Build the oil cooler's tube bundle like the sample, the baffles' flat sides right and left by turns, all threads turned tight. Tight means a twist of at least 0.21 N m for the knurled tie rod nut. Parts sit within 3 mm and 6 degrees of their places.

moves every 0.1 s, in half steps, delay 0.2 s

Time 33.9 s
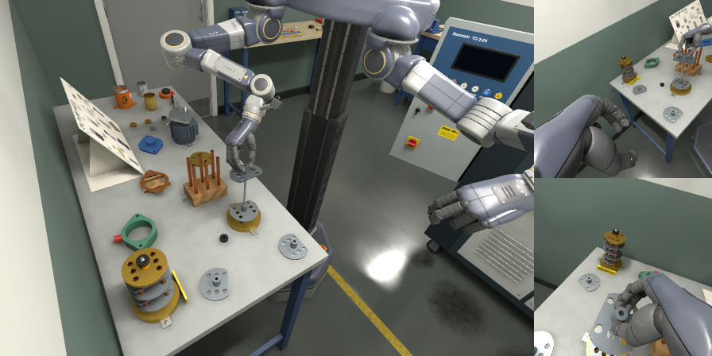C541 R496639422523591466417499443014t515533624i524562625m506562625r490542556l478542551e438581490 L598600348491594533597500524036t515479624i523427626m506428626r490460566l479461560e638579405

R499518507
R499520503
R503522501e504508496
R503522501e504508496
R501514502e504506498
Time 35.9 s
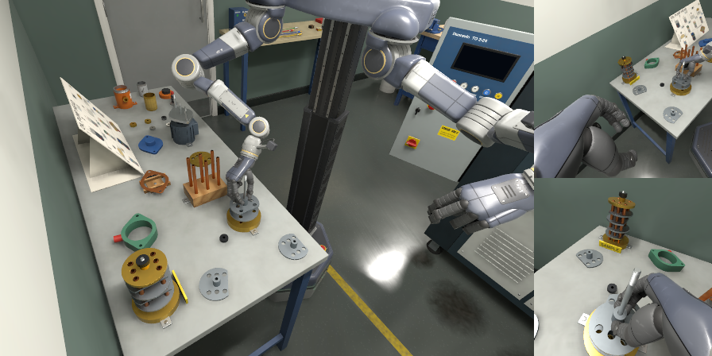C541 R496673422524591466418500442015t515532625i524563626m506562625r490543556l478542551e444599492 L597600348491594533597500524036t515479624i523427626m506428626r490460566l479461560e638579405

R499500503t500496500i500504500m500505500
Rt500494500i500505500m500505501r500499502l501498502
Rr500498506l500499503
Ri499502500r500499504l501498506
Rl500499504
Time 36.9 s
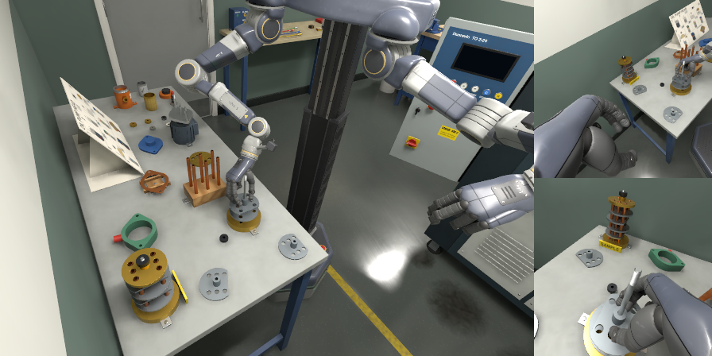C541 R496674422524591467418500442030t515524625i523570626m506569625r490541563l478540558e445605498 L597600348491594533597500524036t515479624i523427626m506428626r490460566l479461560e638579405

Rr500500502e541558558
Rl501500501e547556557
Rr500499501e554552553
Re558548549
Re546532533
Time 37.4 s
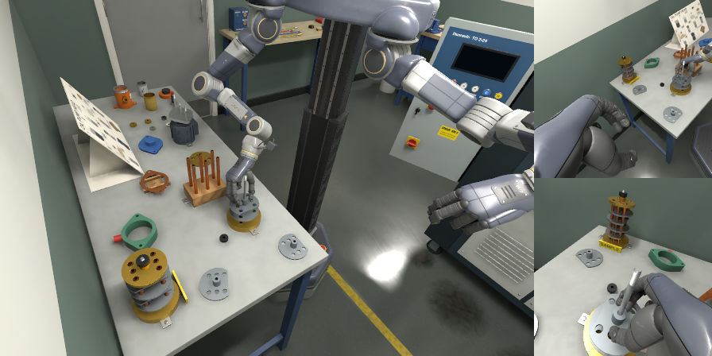C541 R496674422524591467418500442030t515524625i523570626m506569625r490541565l479539559e455621515 L598600348491594533597500524036t515479624i523427626m506428626r490460566l479461560e638579405

hold
R499500503498500501500
hold
hold
R494474510
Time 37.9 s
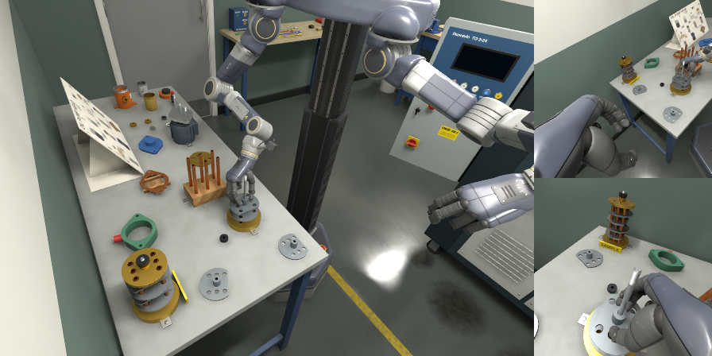C541 R496674422524591466418500442030t515524625i523570626m506569625r490540566l479539559e464628522 L598600348491594533597500524036t515479624i523427626m506428626r490460566l479461560e638579405

R489448519t500497500i500503500m500503500
R488428520500502500500
R490414516
R496402511500504500500m500501500e496498479
R502398504500504500500e500500460
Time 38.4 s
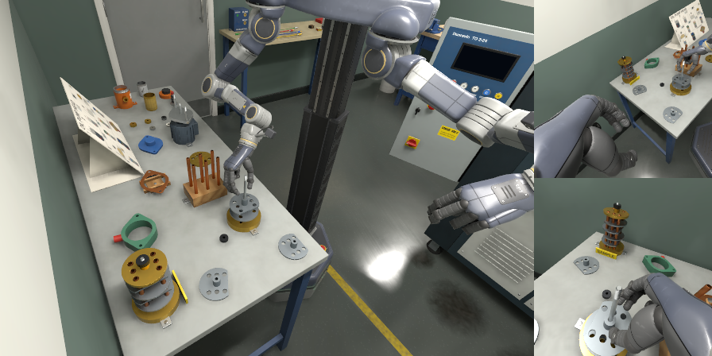C541 R494662425523591466418500443035t515522625i523572626m506572625r490540566l479539559e461626524 L597600348491594533597500524036t515479624i523427626m506428626r490460566l479461560e638579405

R506398499500506500500e504500442
R513404495500506500500e504496424
R537440481500508500500e512492409
R560482467499510498500e527494408
R567528464499510498500e536502435
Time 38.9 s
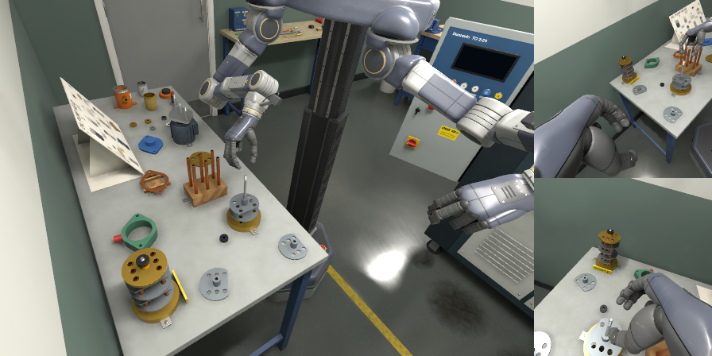C541 R496635424522591465415500447036t515521625i523573626m506572625r490540566l479539559e461626512 L597600348491594533597500524036t515479624i523427626m506428626r490460566l479461560e638579405

R565560465498506501500e538508460
R562574468498506501500e539510471
R561578469e539510471
R559576470499504498500e539506467
R559576470499506498500e542502463
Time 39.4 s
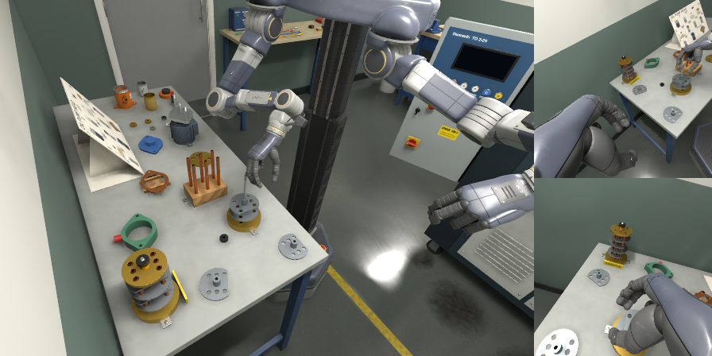C541 R514648414519591463411500454036t515521625i523573626m506572625r490540566l479539559e471626495 L598600348491594533597500524036t515479624i523427626m506428626r490460566l479461560e638579405

R561576469500506500500e546498459
R560576467498504501500e548494458
R555576468497504499500e551492459
R547574469499504498500e550490461
R532562475e543490469
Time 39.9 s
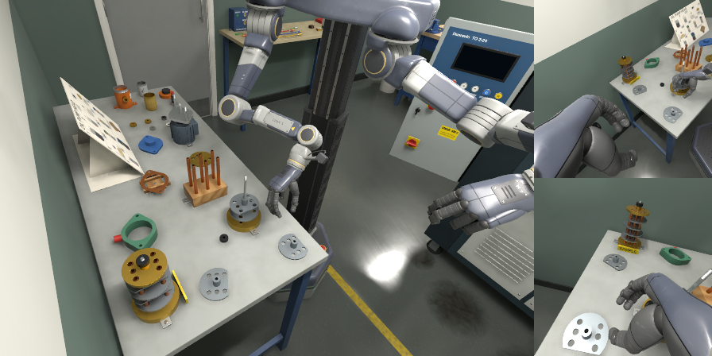C541 R530669404517591462409500458036t515521625i523573626m506572625r490540566l479539559e483627485 L598600348491594533597500524036t515479624i523427626m506428626r490460566l479461560e638579405

R518548482e530492480
R506524490
R500506500
hold
hold
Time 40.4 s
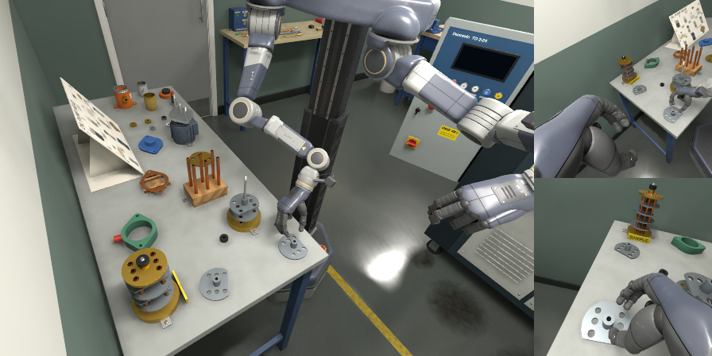C541 R537682399517591462409500459036t515521625i523573626m506572625r490540566l479539559e493625478 L598600348491594533597500524036t515479624i523427626m506428626r490460566l479461560e638579405

R502520495
R506540486
R508544485
R505536488
R502518495
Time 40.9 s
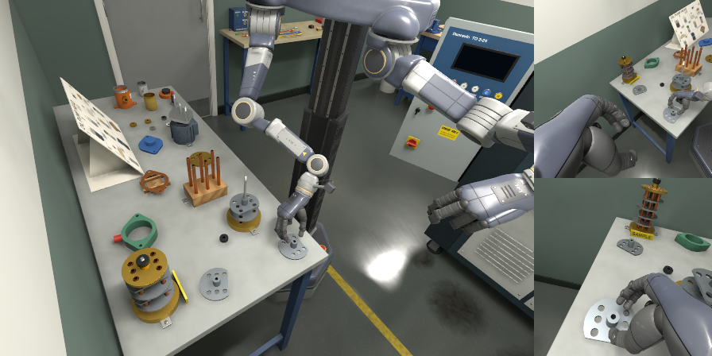C541 R538688397517591462409500459036t515521625i523573626m506572625r490540566l479539559e495624477 L597600348491594533597500524036t515479624i523427626m506428626r490460566l479461560e638579405

R500504500
hold
Rt500505500i500494500m500495500
Rt500506500
Rt500506500i500493500m500494500
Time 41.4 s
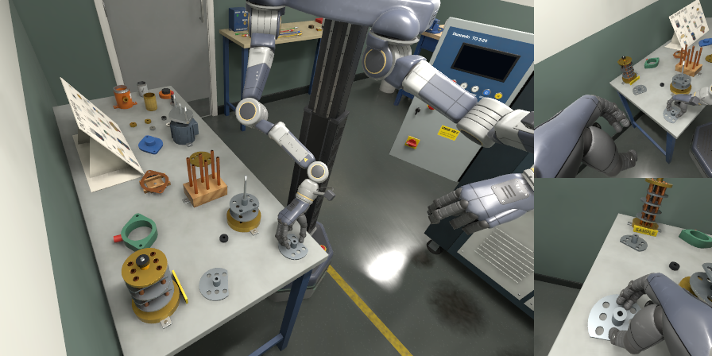C541 R538692395518591462409500459036t515521625i523572626m506572625r490540566l479539559e498624476 L597600348491594533597500524036t515479624i523427626m506428626r490460566l479461560e638579405

Rt500505500i500493500m500494500
Rt500505500i500493500m500494500
Rt500505500i500493500m500494500
Rt500503500i500497500m500494500
Rt500505498i499496498m500498498
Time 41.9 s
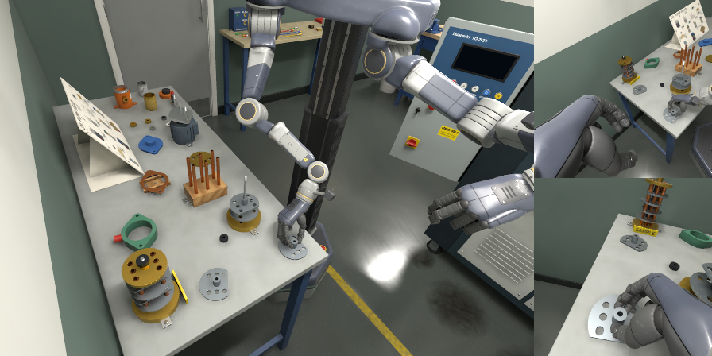C541 R538692395517591462409500459018t515530625i524562626m506563626r490540566l479539559e498624476 L598600348491594533597500524036t515479624i523427626m506428626r490460566l479461560e638579405

Rt501511496i499494497m500496497r500500497l500500498
Rt501516495i499492497m499494497
Rr500500497l501500497
Rr500500497
Rm500493497l501500498
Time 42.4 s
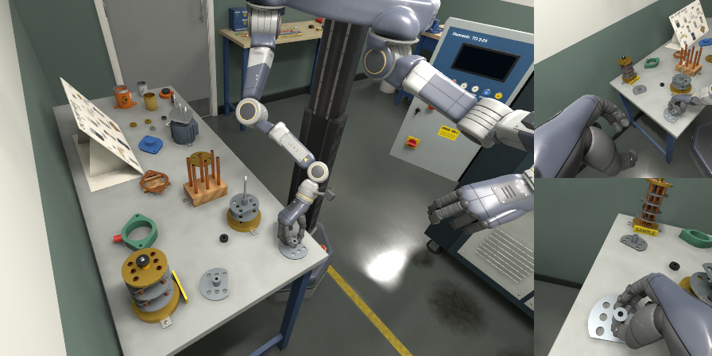C541 R538692395518591462409500459014t515531624i524560625m506561625r490540563l479539558e498624476 L598600348491594533597500524036t515479624i523427626m506428626r490460566l479461560e638579405

Rr500500497l500500498
hold
R499494503r500501497l500500498
R496478504498496501500
R492458506498490501500r500501498l500501498
R485446510500480500500e449502515
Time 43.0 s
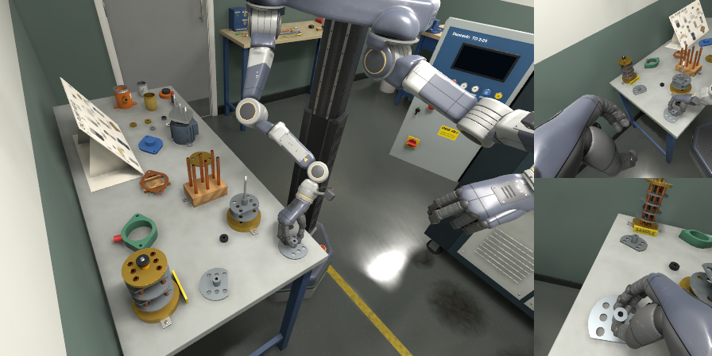C541 R538692395517591462409500459014t515531624i524559626m506561625r490540559l479539554e498624476 L597600348491594533597500524036t515479624i523427626m506428626r490460566l479461560e638579405

R478438514500472500500
R473436518500466500500r500501499l500501499
R473436518500464500500
R475436517498464501500e438496533
R475436517498464501500r499501499l500501499e438490527
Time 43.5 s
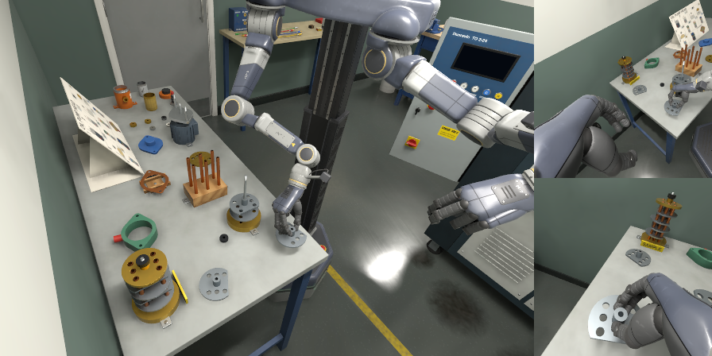C541 R534678398525591466419500441014t515531624i524559626m506561625r490541557l478541552e484625483 L597600348491594533597500524036t515479624i523427626m506428626r490460566l479461560e638579405

R474436515500462500500e440484524
R474436515500462500500e441478521
R472434516500464500500e441470516
R472434516500464500500e440462510
R474436515500464500500e441454507
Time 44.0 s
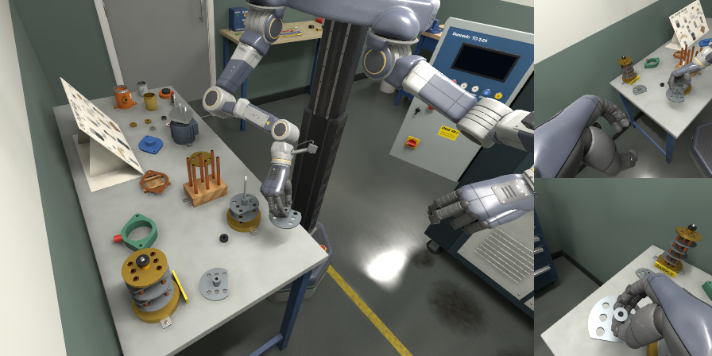C541 R528663401534591475441500419014t515531624i524559626m506561625r490542556l478542551e467623491 L598600348491594533597500524036t515479624i523427626m506428626r490460566l479461560e638579405

R474436515500464500500e442448505
R473440518500462500500e443444507
R470444520500462500500t503514495r500501500e445444510
R464452523499464498500e449444519
R461462524501464497500
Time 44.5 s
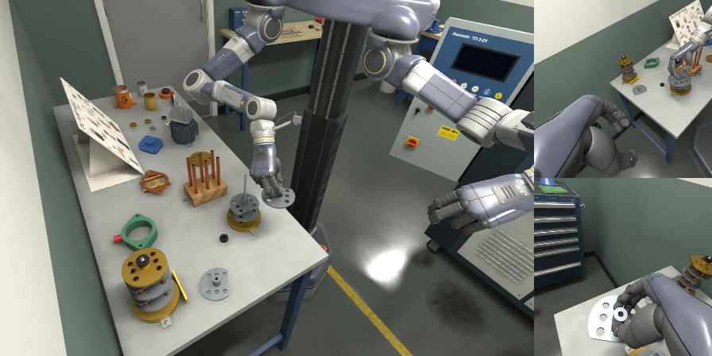C541 R520644406540591490476499403014t515531624i524559626m506561625r490542556l478542551e451610494 L597600348491594533597500524036t515479624i523427626m506428626r490460566l479461560e638579405

R455472527502464499500
R451480532500464500500
R448488535500462500500
R446494534500462500500
R449498532500466500500
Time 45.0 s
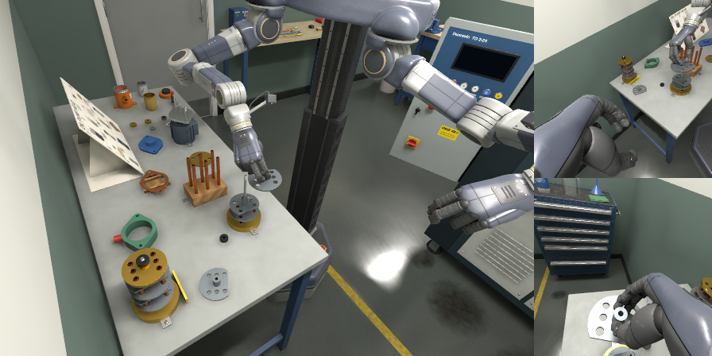C541 R509636413541591504510500400013t516532624i524560626m506561625r490543556l478542551e439597502 L597600348491594533597500524036t515479624i523427626m506428626r490460566l479461560e638579405

R455502532500470500500
R469510523499478498500e500504513
R484518513499488498500e501506506
R495514507
Rt501513496i498492497
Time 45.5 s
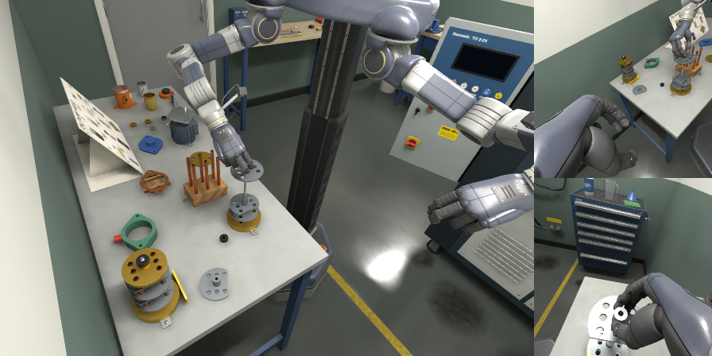C541 R496636421539591515538499407013t516532624i524560626m506561625r490543556l478542551e437597509 L597600348491594533597500524036t515479624i523427626m506428626r490460566l479461560e638579405

R500498504
hold
hold
hold
R500506500
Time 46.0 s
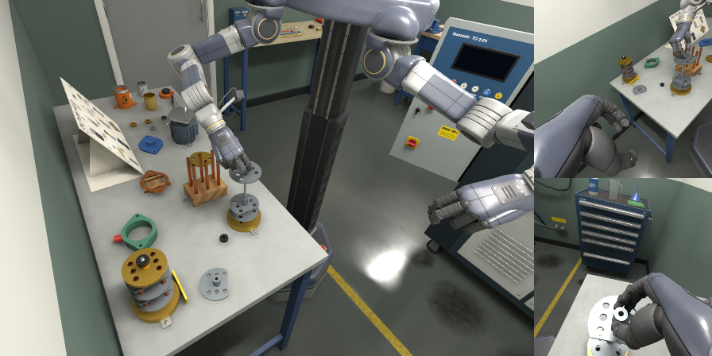C541 R496639422539591516539499408014t516532624i524560625m506561625r490543556l478542551e437597510 L597600348491594533597500524036t515479624i523427626m506428626r490460566l479461560e638579405

R501516497
R502522499
R499522503
R500522504
R498522505
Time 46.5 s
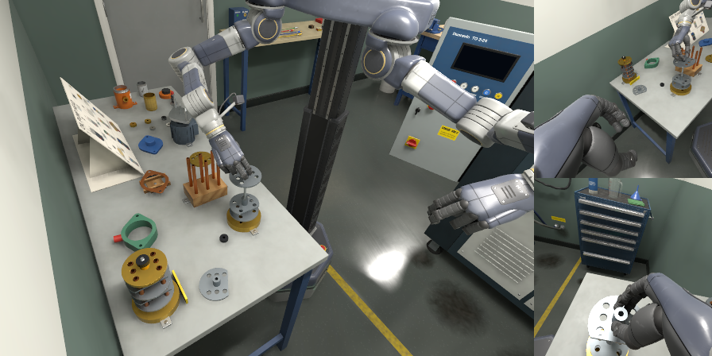C541 R496643421539591516540500408014t516532624i524560625m506561625r490543556l478542551e438599509 L597600348491594533597500524036t515479624i523427626m506428626r490460566l479461560e638579405

R500514504
hold
hold
hold
R499524503
R499554503e513520500
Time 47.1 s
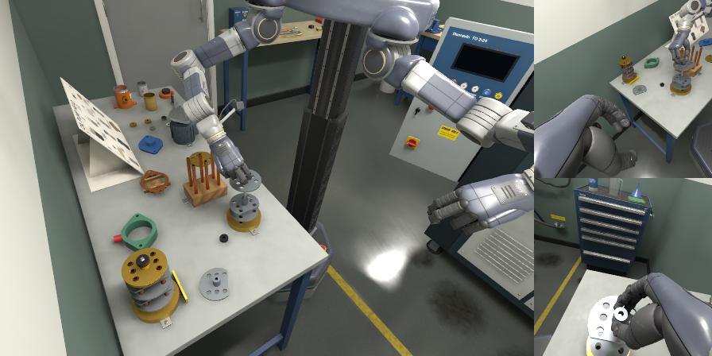C541 R496647421539591516539500408014t516532624i524560625m506561625r490543556l478542551e440602510 L597600348491594533597500524036t515479624i523427626m506428626r490460566l479461560e638579405

R499572503e518526500
R499574503e520530499
R499556503
R500534504t501510497i499494498m500495498
R500516504t500504499i500498499m500498499
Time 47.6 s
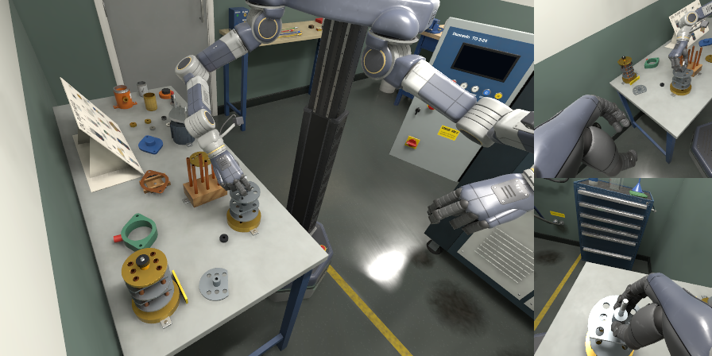C541 R496661421539591516540499408014t515531624i524559625m506561625r490543556l478542551e443608511 L597600348491594533597500524036t515479624i523427626m506428626r490460566l479461560e638579405

Rt500499500i500501500m500501500
Rt500498500i500502500m500502500
Rt500497500i500503500m500503500
Rt500496500i500504500m500504500
Rt500496500i500508500m500506500r500498504l501498503
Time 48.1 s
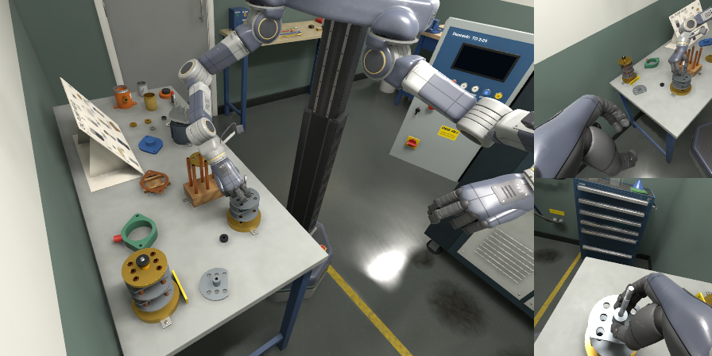C541 R496666421539591516539499408017t515529624i524561625m506562625r490543556l478542551e445610511 L598600348491594533597500524036t515479624i523427626m506428626r490460566l479461560e638579405

R499500503r500499503l501497505
Rr500498507l501498506
R498494501r500500504 L496500504
R488474499r500500504l500500504 L479512506500492500500
R476454501r500500502l500500502 L457528508500484500500
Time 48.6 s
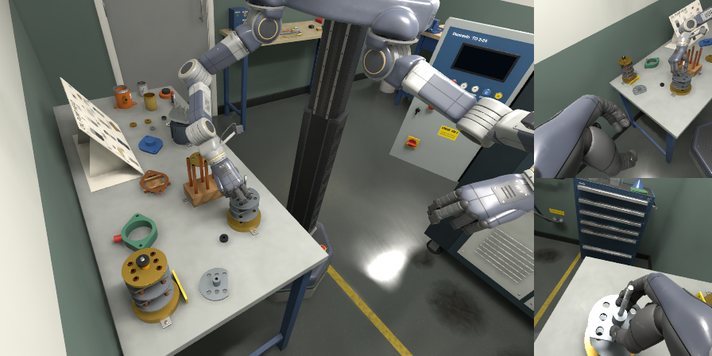C541 R496666421539591516539499408029t515525624i524569625m506569625r490541560l478539555e445610511 L597600348491594533597500524036t515479624i523427626m506428626r490460566l479461560e638579405

R456444515498502501500r500500502 L436544510502476499500
R440446533496504500500l501500501e478476545 L421554513503470501500
R426452549495506498500r500499501e484480566 L413556515501468502500
R422462562495508498500r500499501e492488578 L413556515501468502500
R421466565494508501500 L415558514501468502500
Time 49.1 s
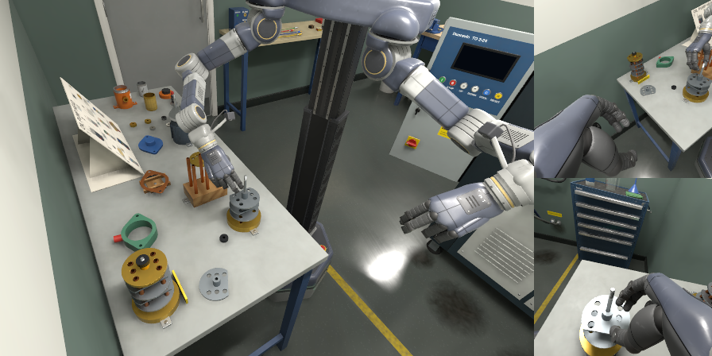C541 R487655423539591514538498407030t515524624i524570625m506569625r490541565l478539559e441605516 L584610349486593533591500540036t515479624i523427626m506428626r490460566l479461560e638590409

R423466566494506501500 L417558513501468502500
R423464564495506498500 L417558513501468502500
R423466564495508498500e509486563 L417558513501468502500e477542516
R423466564496508500500e509482558 L417558513501468502500e475538513
R423466564496508500500e511486553 L415558514501468502500e469538509
